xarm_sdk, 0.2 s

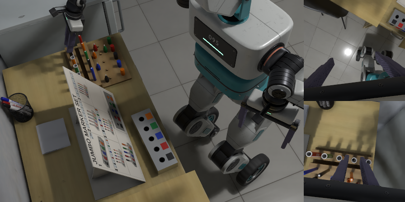R 466 -520 122, 33 -10 -94, -30 -96 0, 34. L 249 330 306, 0 0 -100, 33 -94 0, 128. Base. Camera 820 625 1398, -30 -46 -84, -79 61 -6
right.set_servo_cartesian([466.1, -519.8, 122.5, 180.0, -19.9, -17.2])
right.set_gripper_position(226)
left.set_servo_cartesian([248.7, 330.2, 305.7, 179.8, -0.1, 19.3])
left.set_gripper_position(850)
base.move(0.0, 0.0, 0.0)

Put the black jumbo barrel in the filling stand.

right.set_servo_cartesian([466.1, -519.8, 97.5, 180.0, -20.0, -17.1])
base.move(0.0, 0.1, 0.0)
